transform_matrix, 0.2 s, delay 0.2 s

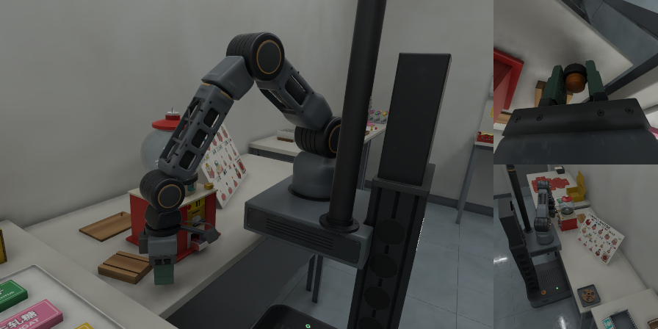R 223 436 38, 0 0 -100, -69 72 0, 31. Base. Camera -221 855 464, 50 -82 -29, -85 -53 5
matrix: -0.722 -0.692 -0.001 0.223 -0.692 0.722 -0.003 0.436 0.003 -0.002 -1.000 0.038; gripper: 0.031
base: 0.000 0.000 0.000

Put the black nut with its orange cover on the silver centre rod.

matrix: -0.722 -0.692 -0.001 0.223 -0.692 0.722 -0.005 0.436 0.004 -0.003 -1.000 0.052; gripper: 0.000
